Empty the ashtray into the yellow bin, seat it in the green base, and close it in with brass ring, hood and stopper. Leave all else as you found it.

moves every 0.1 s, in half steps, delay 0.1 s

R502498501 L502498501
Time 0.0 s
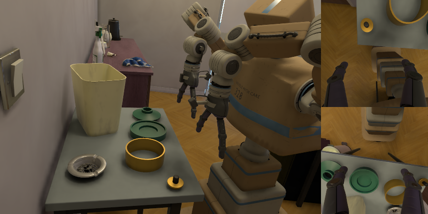C523 R530591472500600500529500404126t500426646i500574647e536509526 L542592411500600500471500596126t500575646i500426647e585508378

B500498495
B500492481
R502498505 L502496505 B500484463
B500478449
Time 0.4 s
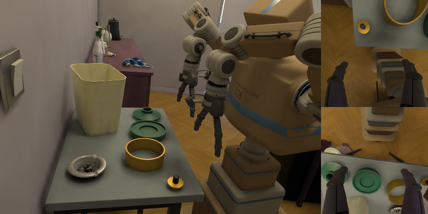C523 R530591476500600501525501403126t500426646i500574647e536509529 L539592415500600501475499597126t500575646i500426647e582508380

B500474440
B499473437
B499475440
B500479450
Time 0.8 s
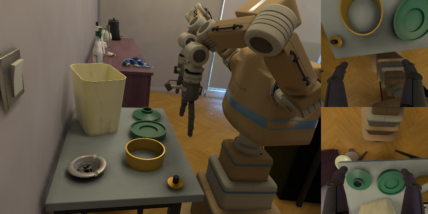C523 R527591504500600500507500400126t500426646i500574647e543509553 L526592443500600500493500600126t500575646i500426647e562508398

B500484464
B500492481
hold
hold
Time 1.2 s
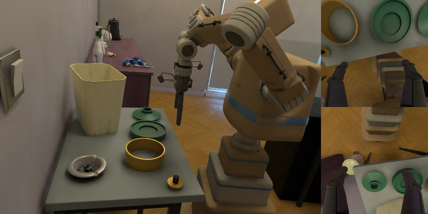C523 R528591518500600500498500400126t500426646i500574647e550509567 L521591457500600500502500600126t500575646i500426647e551508411

hold
hold
L489498494501500504500
L473500480502498509500
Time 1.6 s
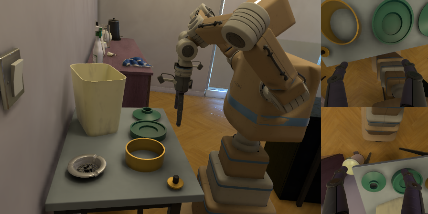C523 R528591517500600500498500400126t500426646i500574647e550509567 L521592456500600500502500600126t500575646i500426647e551508411

L452504462503498515500
L432506450504498521500
L420510441506500524500
L416512439506502524500
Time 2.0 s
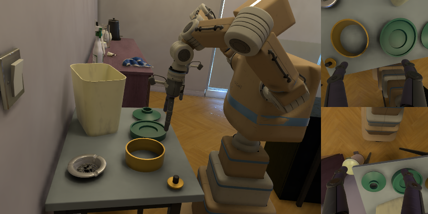C523 R528591517500600500498500400126t500426646i500574647e549509567 L510593448490599503500497600126t500575646i500426647e552510405

L416514439504506523500
L416516441503508525500
L416520441501508525500e491544466
L416522439502510523500e487548471
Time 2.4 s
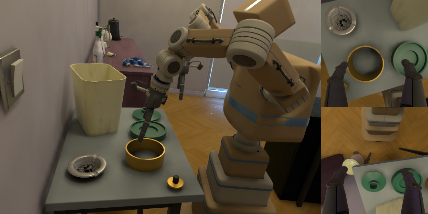C523 R528591517500600500498500400126t500426646i500574647e550509567 L489597433472596508506494600126t500575646i500426647e552516396

L414522438500512522500e484552477
L414522440499514524500e483552480
L418526441500514522500
L418528441498514522500
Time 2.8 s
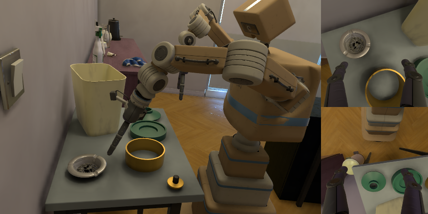C523 R528591517500600500498500400126t500426646i500574647e550509567 L469603419459590511516495599126t500575646i500426647e549527391

L425528448498512522500
L436526455498510520500
L455522469497508514500
L476518485498504510500
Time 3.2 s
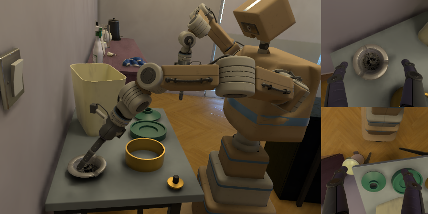C523 R528591517500600500498500400126t500426646i500574647e549509567 L454610408449585514525499597126t500575646i500426647e545536391

L491508496499502506500
hold
hold
hold
hold
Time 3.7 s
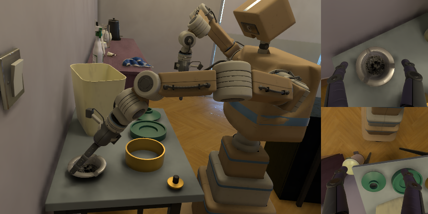C523 R528591517500600500498500400126t500426646i500574647e549509567 L451612407447583514526500597126t500575646i500426647e544539391

hold
L503494505
L505492505
L505494505
hold
L504496503
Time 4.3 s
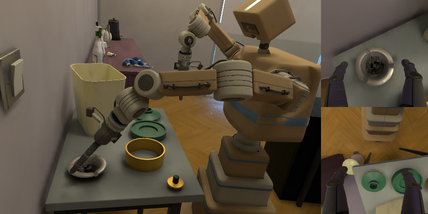C523 R528591517500600500498500400126t500426646i500574647e549509567 L452611407446583514526500597126t500575646i500426647e544538391

hold
L504498503
L502506502
L500516502
L500526502
L502532500
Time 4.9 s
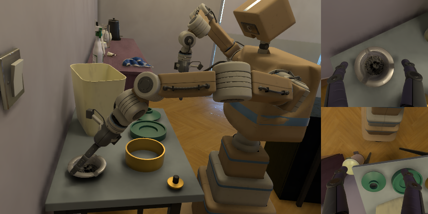C523 R528591517500600500498500400126t500426646i500574647e549509567 L451613407446583514526500597126t500575646i500426647e544540391

L504526501
L504518501
hold
hold
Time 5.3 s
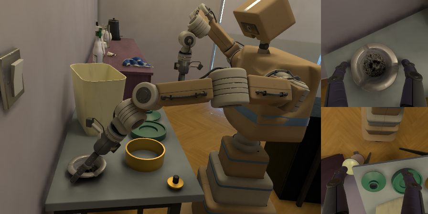C523 R528591517500600500498500400126t500426646i500574647e549509567 L451620407446583514526500597126t500575646i500426647e543543391

L504496503
hold
Lt500495500i500506500
Lt500488500i500512500
Lt500488500i500512500
Lt500490500i500511500
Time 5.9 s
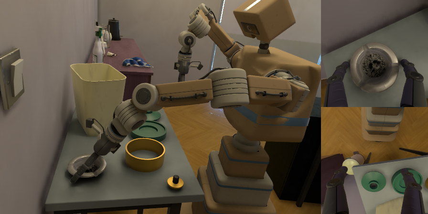C523 R528591517500600500498500400126t500426646i500574647e549509567 L451620407446583514526500597121t500569646i500432647e543543391

Lt500499501i500501501
Li500507502
Lt500496502i500513503
Lt500493502i500515503
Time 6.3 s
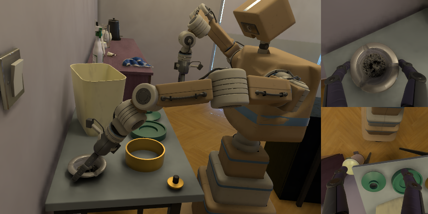C523 R528591517500600500498500400126t500426646i500574647e549509567 L451620407446583514526500597113t500565646i500435647e543543391

Lt500491502i500515501
Lt500489502
Li500513501
hold
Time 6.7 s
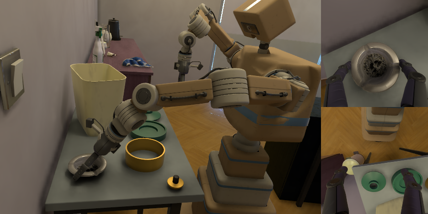C523 R528591517500600500498500400126t500426646i500574647e549509567 L451620407446583514526500597111t500566647i500439647e543543391

hold
L504480503
L504460503
L505428507
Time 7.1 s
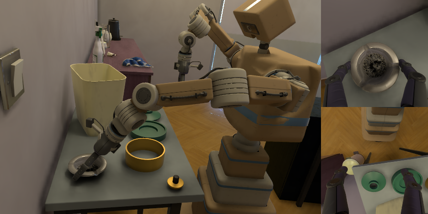C523 R528591517500600500498500400126t500426646i500574647e549509567 L451620407447583514526500597110t500565647i500438647e543543391

L510406512
L514392523500502498500
L518392534500504498500
L519394547502506500500
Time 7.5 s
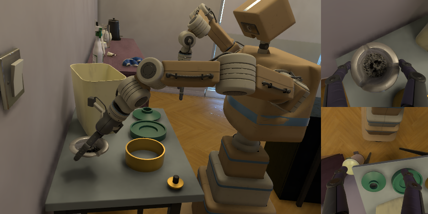C523 R528591517500600500498500400126t500426646i500574647e549509567 L452604409446583514526500597110t500565647i500438647e546533392

L520400553502506500500
L520402563502506500500
L521410569502506500500
L520414575502506500500
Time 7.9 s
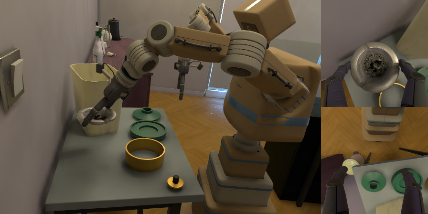C523 R528591517500600500498500400126t500426646i500574647e549509567 L456582419447583518530499595110t500565647i500438647e549521396

L519420581504506503500
L514426586505506505500
L510432592505506505500
L505438597507506505500
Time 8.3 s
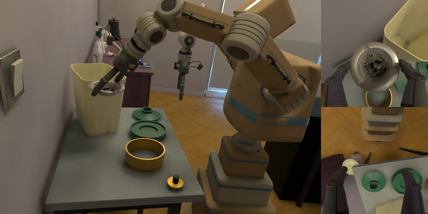C523 R528591517500600500498500400126t500426646i500574647e549509567 L460562437446581522535497594110t500565647i500438647e550513404

L501446600507506505500
L494456603507506507500
L485464605508504510500
L477478593509502508500
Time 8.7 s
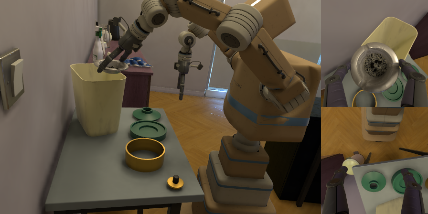C523 R528591517500600500498500400126t500426646i500574647e549509567 L459551459444578529539494592110t500565647i500438647e549509417

L474488582507502507500
L477498555
L484500529504500503500
L494498511502500502500
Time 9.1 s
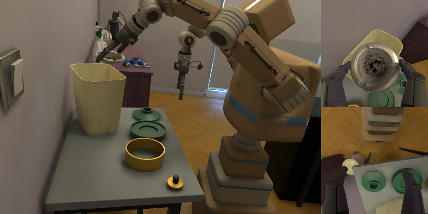C523 R528591517500600500498500400126t500426646i500574647e549509567 L453548476441574533540492591110t500565647i500438647e545511431

hold
hold
Li500514502
hold
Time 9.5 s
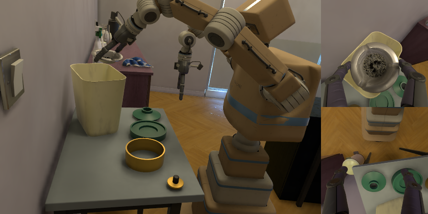C523 R528591517500600500498500400126t500426646i500574647e549509567 L452548478440573533540492591110t500565647i500438647e545512433

hold
L506500499
hold
hold
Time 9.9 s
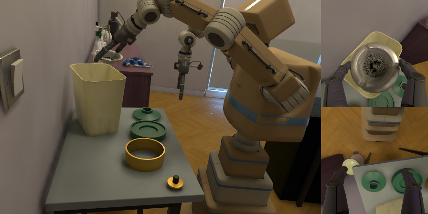C523 R528591517500600500498500400126t500426646i500574647e549509567 L452549478440573533541492591110t500565647i500438647e545512433

L504498499
hold
hold
hold
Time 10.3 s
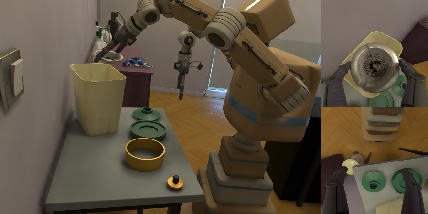C523 R528591517500600500498500400126t500426646i500574647e549509567 L452549478440573533541492591110t500565647i500438647e545512432

hold
L502496502509494498500
L497494505518484493500
L490494508531472488500
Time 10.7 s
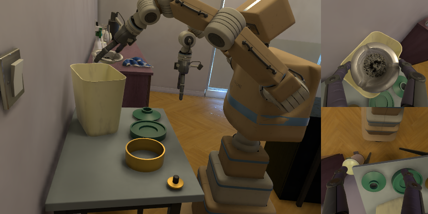C523 R528591517500600500498500400126t500426646i500574647e549509567 L452549478440573534539489591110t500565647i500438647e545512432

L487492514542462482500
L483490513551456479500
L485490513555456480500
L486490511559458481500
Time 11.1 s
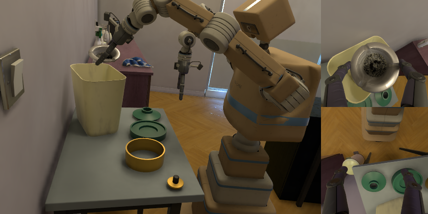C523 R528591517500600500498500400126t500426646i500574647e549509567 L448547480440569539511459590110t500565647i500438647e542516436

L486490509560462483500
L488492508564464484500
L491490506566468485500
L491488504568472487500
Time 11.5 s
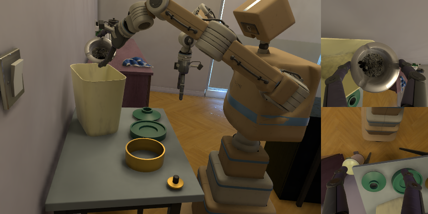C523 R528591517500600500498500400126t500426646i500574647e549509567 L444546483435558550479424561110t500565647i500438647e539522428

L493490505569478489500
L496490501571484490500
L496490499575488492500
L498490498574494498500
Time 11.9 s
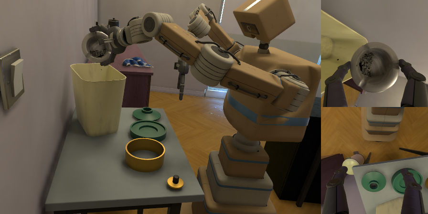C523 R528591517500600500498500400126t500426646i500574647e549509567 L442544484430538561465408517110t500565647i500438647e535537412

L501492496573500500500
L503494495566504505500
L503496496558506507500
L504496499543506509500
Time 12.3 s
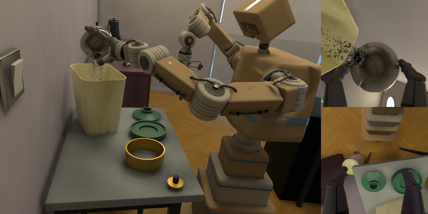C523 R528591517500600500498500400126t500426646i500574647e550509567 L441541483428499570463416461110t500565647i500438647e536558404

L504496501525504507500
L504498503513502505500
Lt500491501i500515502
L504496503
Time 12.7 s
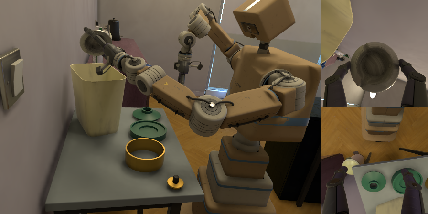C523 R528591517500600500498500400126t500426646i500574647e549509567 L441540482431481569464425444110t500565647i500438647e537569405

hold
hold
hold
L503496505
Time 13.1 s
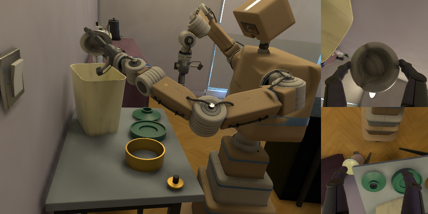C523 R528591517500600500498500400126t500426646i500574647e549509567 L441540482431480569465426443110t500565646i500438647e537569405

hold
L503496505
hold
hold
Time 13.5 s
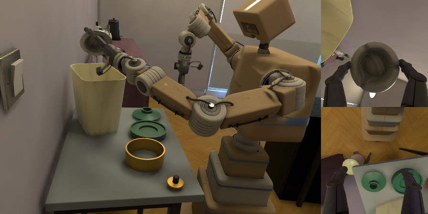C523 R528591517500600500498500400126t500426646i500574647e549509567 L441540482431480569465425443110t500565646i500438647e536569405

hold
L515494499489500502500
L529492496475498503500
L551490492456498508500
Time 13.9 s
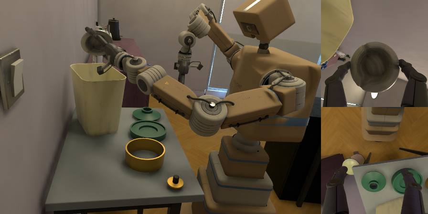C523 R528591517500600500498500400126t500426646i500574647e549509567 L442540482431483570466422448110t500565646i500438647e537568404

L565492490438500512500
L576494488427504518500
L578498487420506521500
L576504486420512523500
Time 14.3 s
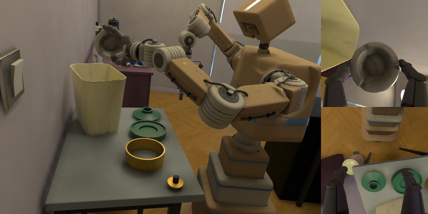C523 R528591517500600500498500400126t500426646i500574647e549509567 L457540479431509572476404489110t500565646i500438647e541555393

L575510490420518525500
L573520492420522525500
L571526494422526523500
L568536495424532524500
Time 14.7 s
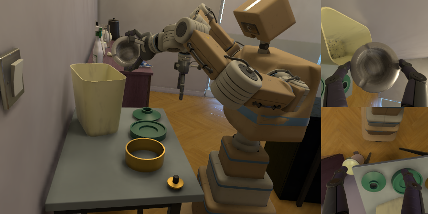C523 R528591517500600500498500400126t500426646i500574647e549509567 L470544477435535567494409541110t500565646i500438647e546540389

L566548495424538522500
L560562496427542520500
L556576497431542517500e500472518
L551592500436544514500
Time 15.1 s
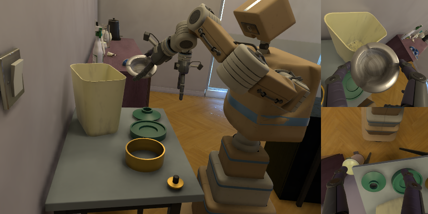C523 R528591517500600500498500400126t500426646i500574647e549509567 L486558474444562555529453583110t500565646i500438647e548530390

L543600500443542509500
L533608500454538505500
L524610501465530503500
L518612502473524503500
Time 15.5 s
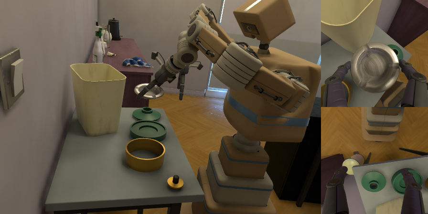C523 R528591517500600500498500400126t500426646i500574647e550509567 L494581473454578542556489582110t500565646i500438647e545530394

L512610502480518500500
L508598502488510500500
L504582503494504501500
L504560501498502500500
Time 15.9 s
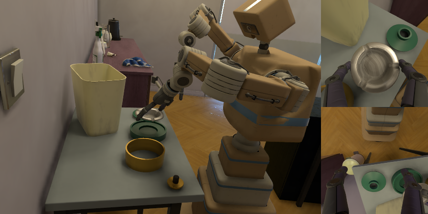C523 R528591517500600500498500400126t500426646i500574647e550509567 L496605473458583537566500576110t500565646i500438647e540540397

L502534500e496520501
L502514500e498508502
Le500500500
hold
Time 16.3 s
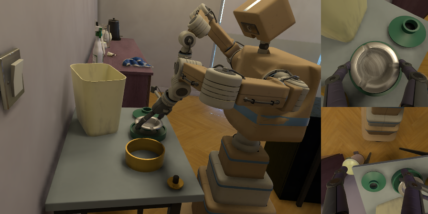C523 R528591517500600500498500400126t500426646i500574647e549509567 L496612473459583537566500575110t500565646i500438647e539545397

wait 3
L502496500
hold
L502496500
hold
hold
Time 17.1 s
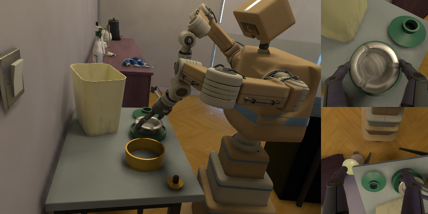C523 R528591517500600500498500400126t500426646i500574647e550509567 L496612473459583537566500575110t500565646i500438647e540545397

hold
L502500502
L503504505
L504506503
L504508503
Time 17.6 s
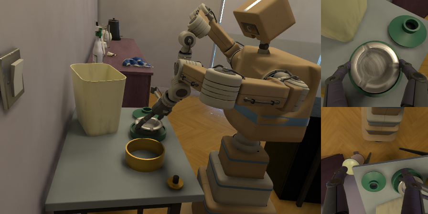C523 R528591517500600500498500400126t500426646i500574647e550509567 L496613473459583537566500575110t500565646i500438647e539545397

L502508500
L502504502
L502500502
hold
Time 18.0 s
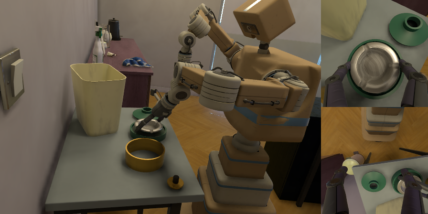C523 R528591517500600500498500400126t500426646i500574647e550509567 L496615473459583537566500575110t500565646i500438647e539547397

hold
hold
L502494500t500495501i500508501
L502492500t500499500i500500501
L502492500t500502500i500498500
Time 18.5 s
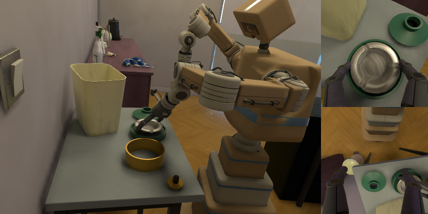C523 R528591517500600500498500400126t500426646i500574647e550509567 L496615473459583537566500575110t500565646i500438647e539547397

L504492503t500504500i500496500
L504492503t500507500i500493500
L502492500t500505500
L502486498t500502500
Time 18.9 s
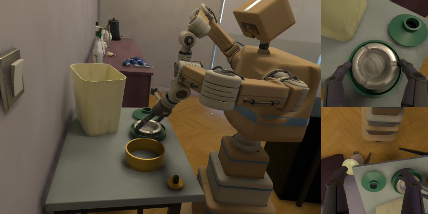C523 R528591517500600500498500400126t500426646i500574647e550509567 L496614473459583537566500575120t500570646i500434647e539546397

L502476490t500499500i500499500
L502466460498496500500
L500458429498492500500
L498464408498490498500
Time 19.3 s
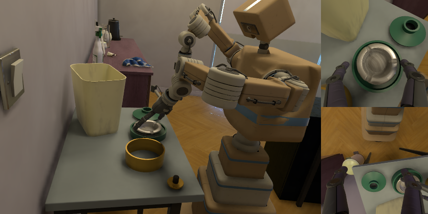C523 R528591517500600500498500400126t500426646i500574647e549509567 L496610469458583536565500576126t500571646i500429647e541543394

L498474398498488498500
L499482394496488497500
L500486396496488497500
L499492404498488498500
